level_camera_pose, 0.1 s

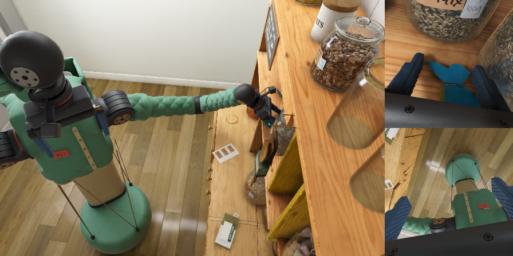R -249 458 339, 0 100 0, -87 0 -49, 110. L 391 882 776, 81 57 -13, -16 0 -99, 66. Camera 2125, 0 78 63, 100 0 0
R438614335500600500413500451110 L598720444581557487484500401066

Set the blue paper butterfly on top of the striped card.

L598720444581557487484500401062
